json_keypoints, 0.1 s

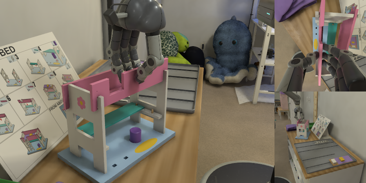R 522 417 230, 8 -6 -100, 85 -52 10, 3, tips 0 -14 175, 30 12 178, 0 13 177, -30 13 178. Base. Camera 415 998 429, 16 -91 -39, -98 -18 1
{"arm": {"points": [512.8, 423.7, 349.4, 512.3, 423.2, 228.9, 532.0, 411.0, 231.1], "thumb": [0.0, -14.0, 175.4], "index": [30.3, 11.7, 178.1], "middle": [0.0, 12.7, 177.4], "ring": [-30.3, 12.7, 178.0]}, "base": [0.0, 0.0, 0.000]}

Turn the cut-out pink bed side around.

{"arm": {"points": [512.8, 423.9, 344.7, 513.7, 422.6, 224.3, 530.7, 412.1, 226.2], "thumb": [0.0, -1.8, 169.9], "index": [30.3, 5.0, 175.4], "middle": [0.0, 8.1, 175.6], "ring": [-30.3, 4.9, 175.0]}}
